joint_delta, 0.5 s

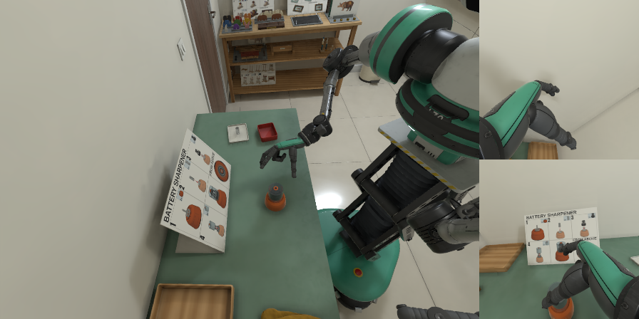R joints -15 58 -28 132 -25 -50 129, 414 -193 210, 56 48 -67, 76 -63 18, 96, tips 15 -12 123, 23 106 124, 6 106 125, -10 40 66, -21 39 60. L joints 36 -7 11 127 -21 -75 78, 550 318 599, 96 -23 -17, -24 -97 -3, 96, tips 15 12 123, 23 -106 124, 6 -106 125, -10 -40 66, -21 -39 60. Torso joints 397. Base. Camera 666 231 860, -17 -63 -76, -92 37 -10

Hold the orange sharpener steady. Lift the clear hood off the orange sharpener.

R470501507504567430556500t500500500i500500500m500500500r500500500l500500500 L501500500500500499500500t500500500i500500500m500500500r500500500l500500500 B500500500
